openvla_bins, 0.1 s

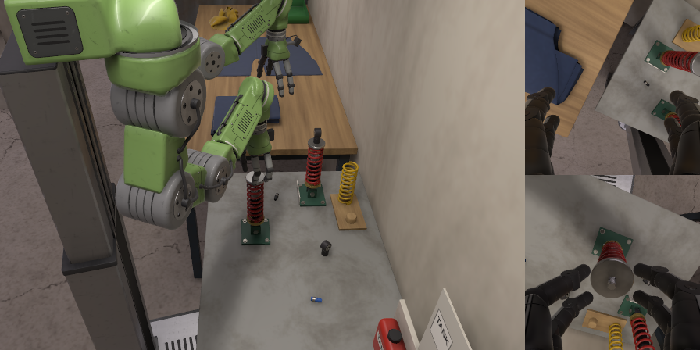R -19 -6 1276, -1 78 63, -41 -58 71, 49, tips 19 -33 147, 18 32 146, -18 33 147, -18 -32 146. L 41 -305 1462, -1 78 63, 47 55 -68, 126, tips 18 74 147, 18 -74 147, -18 -74 147, -18 74 147. Base. Camera 1038, 1 -78 -63

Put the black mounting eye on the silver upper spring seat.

140 126 126 128 140 138 100 128 128 128 128 128 128 128 128 128 128 128 128 128 128 128 128 128 128 255 128 128 128 128 128 128 128 128 128 128 128 128 128 128 128
